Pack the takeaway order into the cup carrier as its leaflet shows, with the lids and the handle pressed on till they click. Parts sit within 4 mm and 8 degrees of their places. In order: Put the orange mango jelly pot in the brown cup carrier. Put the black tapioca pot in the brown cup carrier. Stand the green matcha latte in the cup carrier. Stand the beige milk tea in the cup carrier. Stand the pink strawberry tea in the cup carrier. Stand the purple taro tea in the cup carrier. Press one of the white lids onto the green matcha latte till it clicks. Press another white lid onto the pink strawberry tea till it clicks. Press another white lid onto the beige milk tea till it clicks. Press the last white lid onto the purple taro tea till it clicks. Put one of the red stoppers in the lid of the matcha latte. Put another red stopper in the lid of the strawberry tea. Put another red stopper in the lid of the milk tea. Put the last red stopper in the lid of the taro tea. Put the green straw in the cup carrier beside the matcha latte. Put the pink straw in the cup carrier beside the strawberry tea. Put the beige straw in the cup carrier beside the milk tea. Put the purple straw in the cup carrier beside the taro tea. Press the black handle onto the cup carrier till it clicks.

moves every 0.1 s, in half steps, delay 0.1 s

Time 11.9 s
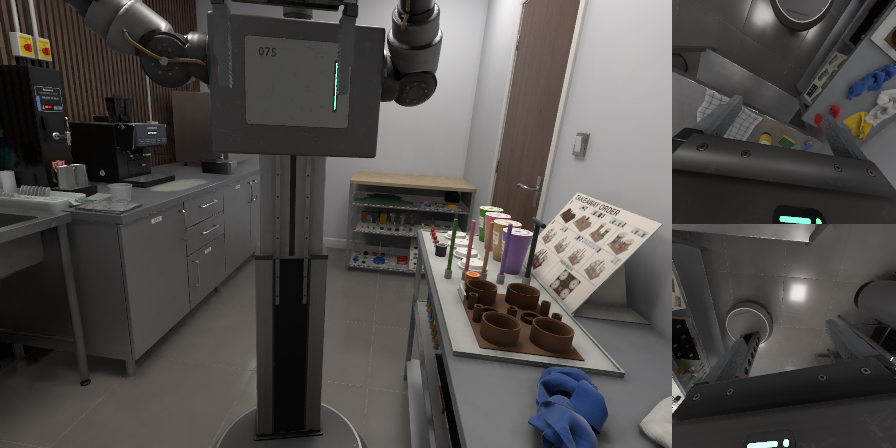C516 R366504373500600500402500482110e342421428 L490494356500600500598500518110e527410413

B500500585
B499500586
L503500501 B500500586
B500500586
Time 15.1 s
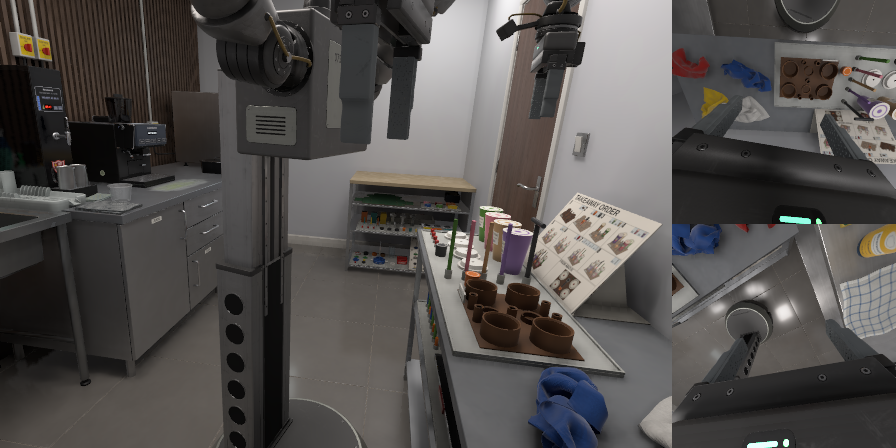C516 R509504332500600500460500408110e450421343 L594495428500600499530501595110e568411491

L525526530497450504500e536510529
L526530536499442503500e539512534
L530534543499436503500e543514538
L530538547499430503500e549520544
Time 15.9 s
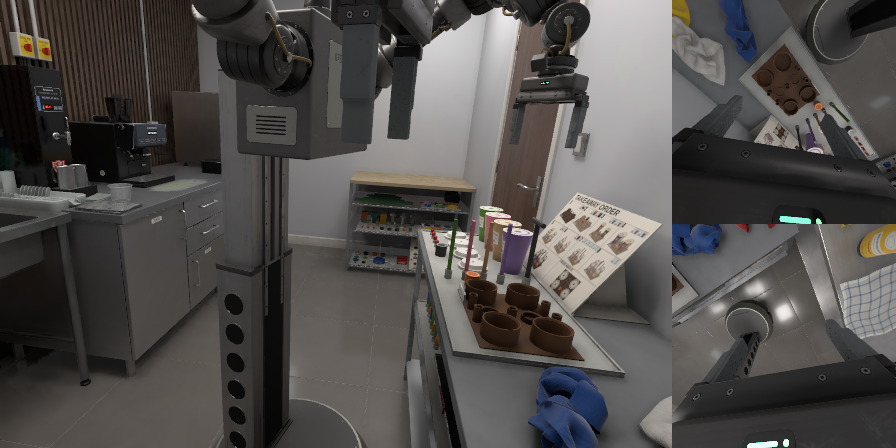C516 R509504333500600500460500408110e450421343 L605509445496600496446501584110e586418506

L524556571503410505500
L522558575505408504500
L520558576505410504500
L516558577505410504500
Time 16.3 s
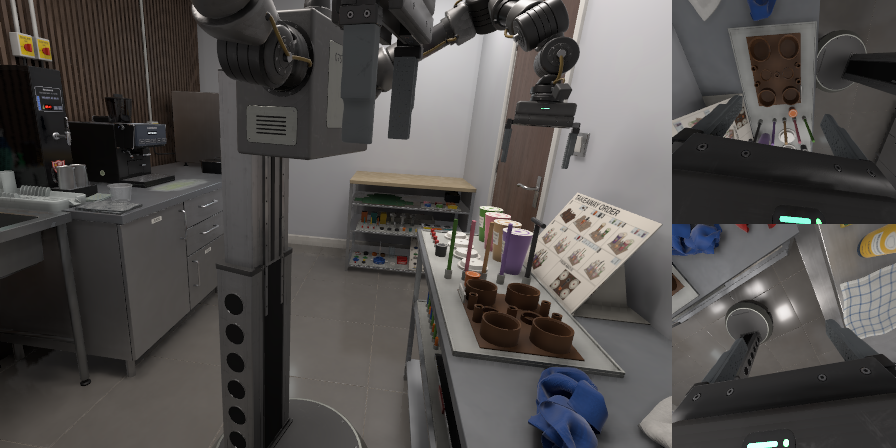C516 R509504333500600500460500408110e450421343 L611522461495600495404497528110e599429523

L514556577505410502500
L510556578505412502500
L505552577505416502500
L502550576505418502500e521550566
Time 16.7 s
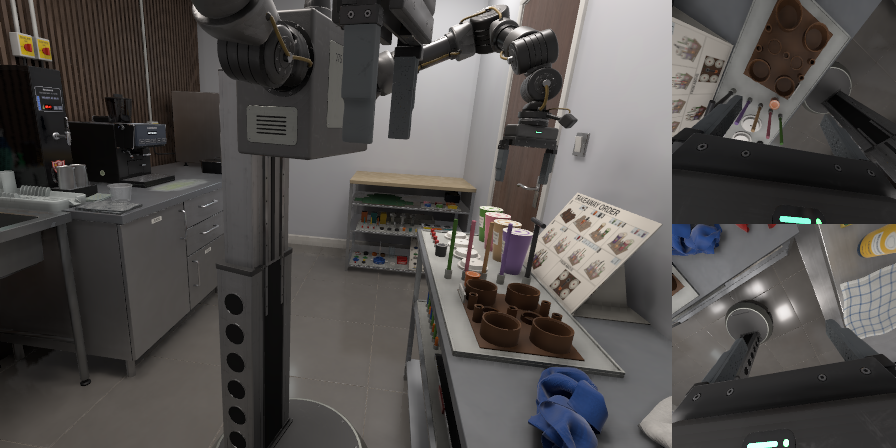C516 R510504333500600500460500408110e450421343 L614532474496600496404495473110e604436533

L499546571505422502500e518550563
L498546569504426500500e513548563
L496540565504432500500e508540557
L495536559504440500500e505536552
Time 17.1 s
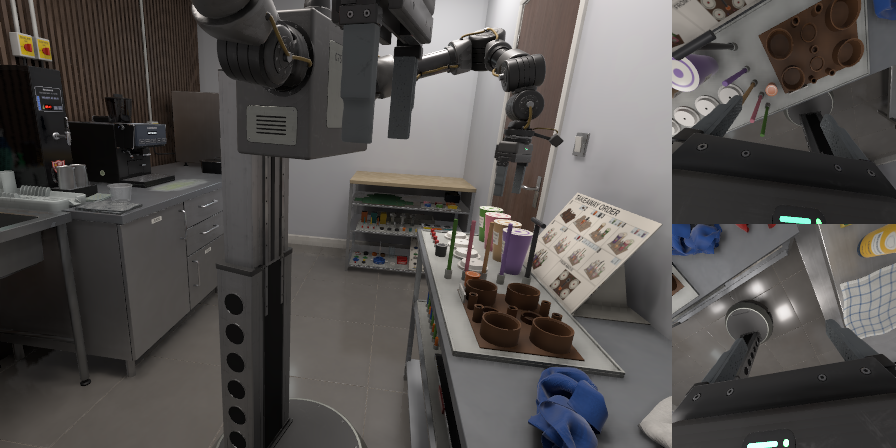C516 R510504333500600500460500408110e450421343 L614542489497600497433496426110e608446547

L494530553504446498500e502532542
L493526547504452498500e500528538
L494520540504460498500e499522532
L495518532502468499500e499522523
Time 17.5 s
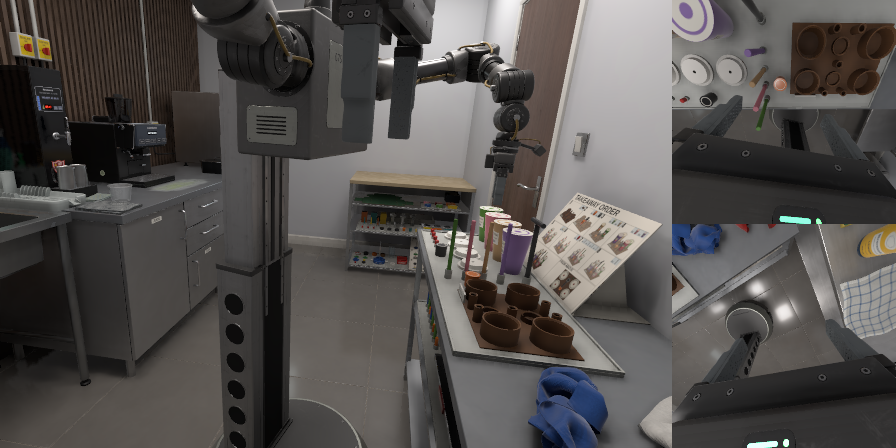C516 R510504333500600500460500408110e450421343 L613549501499600499467499406110e608453556

L496514522502476499500
L498508517502484499500
L498504508500492500500
hold
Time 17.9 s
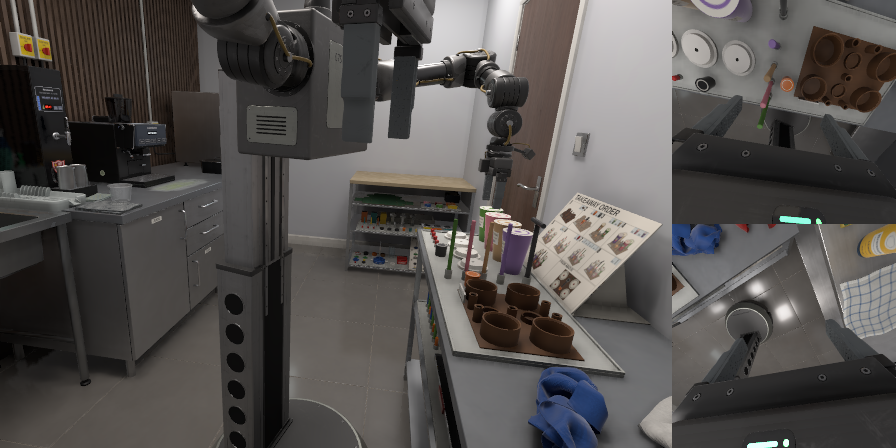C516 R510504333500600500460500408110e450421343 L612552506500600500486500401110e608456561

L500500500500500500500
hold
hold
L497498499501510502460
L495498496500520504460
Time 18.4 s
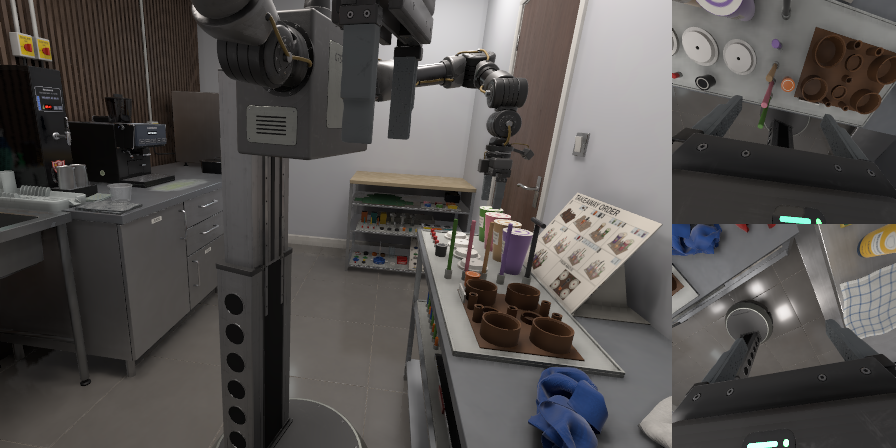C516 R510504333500600500460500408110e450421343 L612552506500600500487500401110e608456561

L494498494501530506460
L494498494502536508460
L493498495504538507465
L493498495504538507500
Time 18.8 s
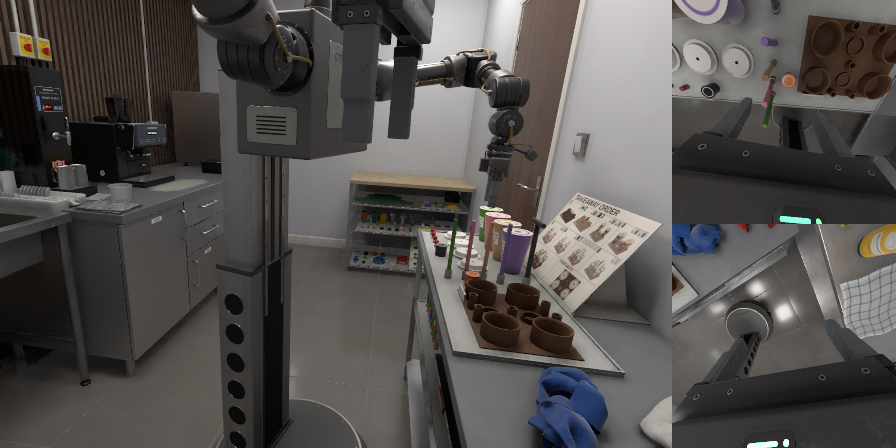C516 R509504333500600500460500408110e450421343 L611551505496600501468500405079e608456559

L493500495504538507500
L493502495505538509500
L494502497505538509500
L495504496506538506500
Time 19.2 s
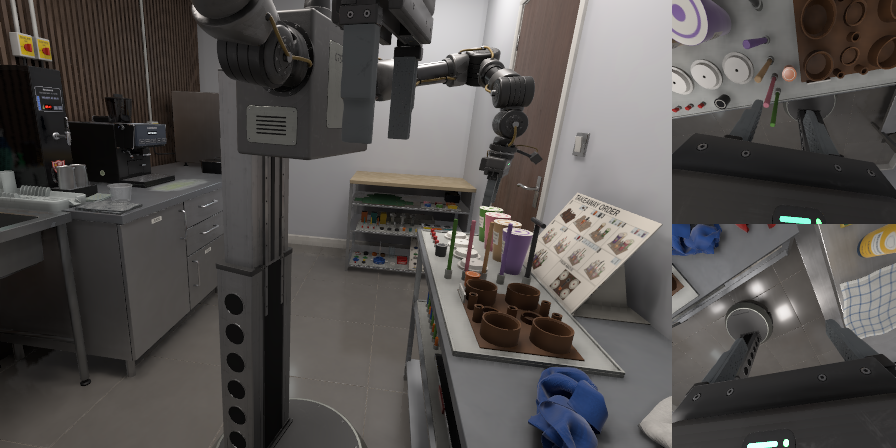C516 R509504333500600500460500408110e450421343 L609552504492599506443500417058e609455554

L495506496506538506500
L494506497507538505500
L495508498507538505500e502492465
L496508497506538503500e501492463
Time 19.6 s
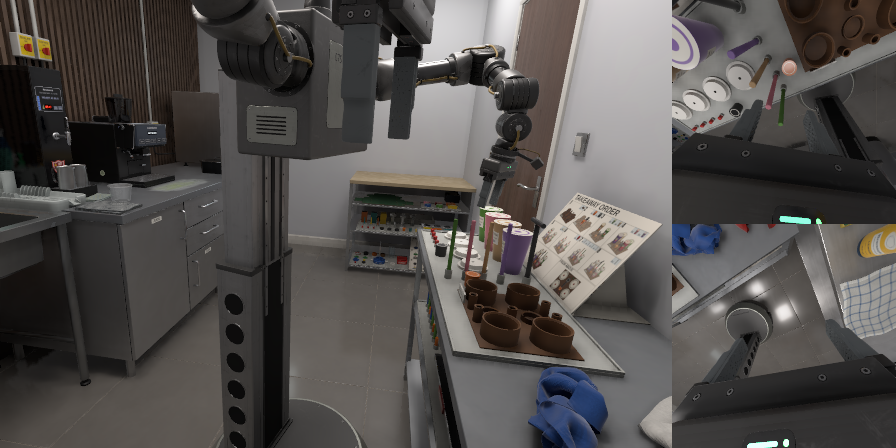C516 R510504333500600500460500408110e450421343 L608553503490599514421500439058e610454546

L496510497506538503500
L496514497507538505500
L495520496509538504500
L495530496508538502500
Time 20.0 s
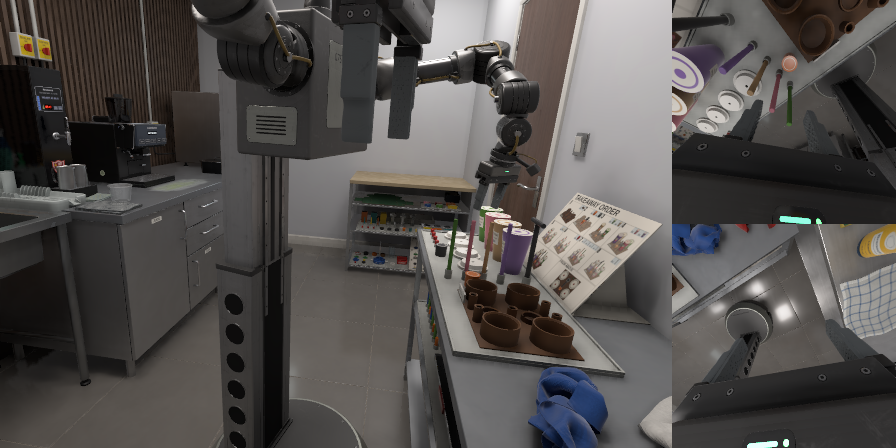C516 R509504333500600500460500408110e450421343 L607555503491597521407500462058e610455538

L494552494507538501500
L494576494507538501500
L496596493507536501500
L497606495507534501500e498576442
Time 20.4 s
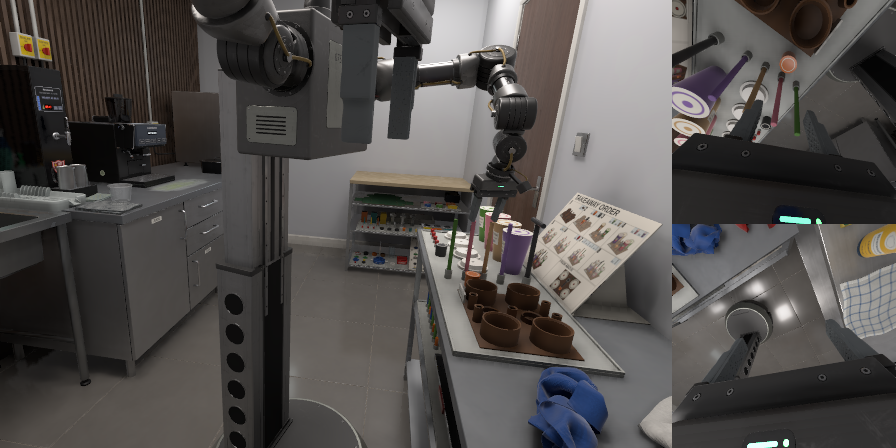C516 R509504333500600500460500408110e450421343 L606565502496596528401500485058e611461530

L498606496507532501500
L501598497506532499500e493586461
L498584496504524498500e492582477
L497570499502514499500e492568489
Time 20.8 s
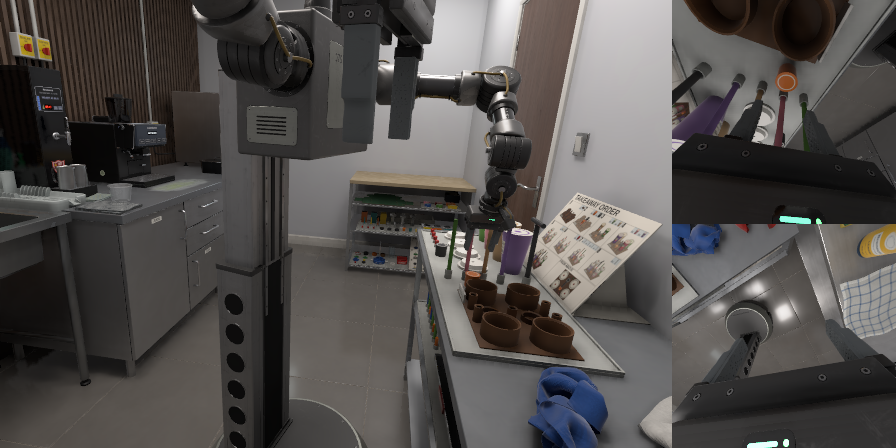C516 R510504332500600500460500408110e450421343 L606588501503594534401499511058e609481519

L499550498e494554501
L500532500e496540505
L500516500499500498500e498520505
hold
